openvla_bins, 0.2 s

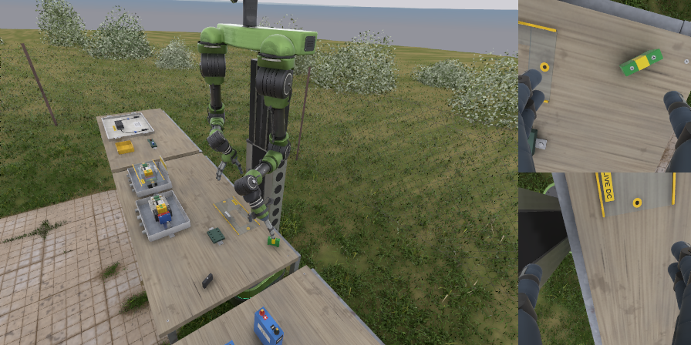R -167 11 1431, -2 89 46, -86 22 -46, 126, tips 0 -75 146, 12 74 147, -12 74 147. L 14 248 1132, 10 73 68, 67 46 -59, 124, tips 0 71 146, 12 -70 147, -12 -70 147. Base. Camera 1800, 4 -84 -54

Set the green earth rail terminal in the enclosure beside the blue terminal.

128 128 128 128 128 128 255 128 128 128 128 128 128 128 128 128 145 134 126 134 106 110 250 128 128 128 128 128 128 128 128 128 128 128 128
